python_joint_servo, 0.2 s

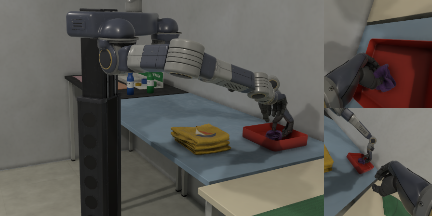R joints 24 94 -109 78 -19 26 107, 533 75 213, 9 41 -91, 19 89 42, 20, tips 15 29 124, 21 64 125, 4 65 125, -13 65 122, -28 67 109. L joints 60 66 -81 53 66 -62 -1, 553 464 31, -28 -3 -96, -95 -10 28, 21, tips 14 -28 124, 20 -65 125, 4 -65 125, -12 -63 122, -27 -66 109. Torso joints 600. Base. Camera 642 -1254 564, -35 90 -25, 93 37 2
right.servo_j([0.427, 1.642, -1.906, 1.365, -0.337, 0.452, 1.866])
right.gripper.move(0.020)
right.move_thumb(0.015, 0.029, 0.124)
right.move_index(0.021, 0.064, 0.125)
right.move_middle(0.004, 0.065, 0.125)
right.move_ring(-0.013, 0.065, 0.122)
right.move_little(-0.028, 0.067, 0.109)
left.servo_j([1.044, 1.147, -1.413, 0.927, 1.148, -1.076, -0.020])
left.gripper.move(0.021)
left.move_thumb(0.014, -0.028, 0.124)
left.move_index(0.020, -0.065, 0.125)
left.move_middle(0.004, -0.065, 0.125)
left.move_ring(-0.012, -0.063, 0.122)
left.move_little(-0.027, -0.066, 0.109)
torso.move(0.600)
base.move(0.000, 0.000, 0.000)

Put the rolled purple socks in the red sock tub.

right.servo_j([0.426, 1.642, -1.906, 1.363, -0.337, 0.453, 1.866])
right.move_index(0.021, 0.065, 0.126)
right.move_middle(0.004, 0.065, 0.126)
right.move_ring(-0.013, 0.065, 0.121)
right.move_little(-0.028, 0.066, 0.110)
left.servo_j([1.045, 1.143, -1.412, 0.925, 1.147, -1.068, -0.024])
left.gripper.move(0.010)
left.move_thumb(0.015, -0.040, 0.122)
left.move_index(0.020, -0.061, 0.124)
left.move_middle(0.004, -0.064, 0.124)
left.move_ring(-0.012, -0.060, 0.122)
left.move_little(-0.028, -0.063, 0.109)
